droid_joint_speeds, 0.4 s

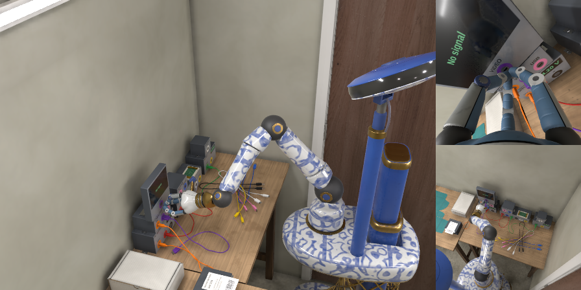R joints 11 37 45 112 49 -56 123, 683 150 1029, 93 -11 -35, -36 -8 -93, 0, tips 0 -2 145, 10 3 148, -10 5 148. Torso joints 508. Base. Camera 140 1453 2189, 20 -82 -54, -98 -21 -4

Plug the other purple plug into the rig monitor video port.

[0.06, -0.32, 0.01, 0.23, 0.19, 0.23, -0.39, 0.79, 0.000, -0.054, 0.003, 0.048, 0.027, 0.008, -0.043, 0.026, 0.007, 0.000, 0.000, 0.000, 0.000]
